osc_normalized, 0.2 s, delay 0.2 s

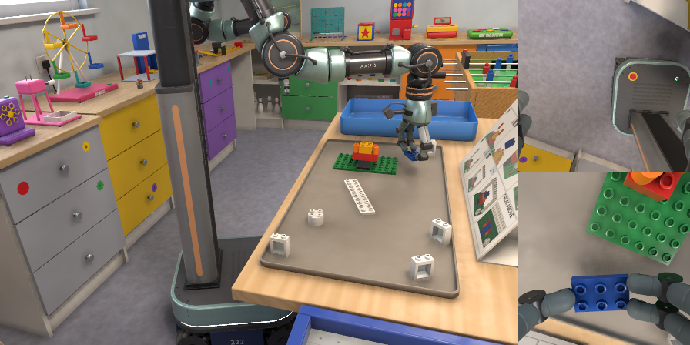R 505 -337 808, 1 0 -100, -6 100 0, 40, tips 0 -32 130, 12 26 131, -12 26 131. L 242 280 863, 0 0 -100, 0 -100 0, 126, tips 0 75 145, 12 -74 147, -12 -74 147. Base. Camera 108 -1280 1222, 1 91 -42, 100 -4 -6

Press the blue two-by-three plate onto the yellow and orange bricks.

[-0.257, 0.079, 0.121, 0.007, 0.011, -0.256, 0.59, 0.000, 0.006, -0.006, 0.000, -0.007, -0.006, 0.000, -0.007, -0.006, 0.000, 0.000, 0.000, 0.000, 0.000, 0.000, -1.00, 0.000, 0.000, 0.000, 0.000, 0.000, 0.000, 0.000, 0.000, 0.000, 0.000, 0.000, 0.000]
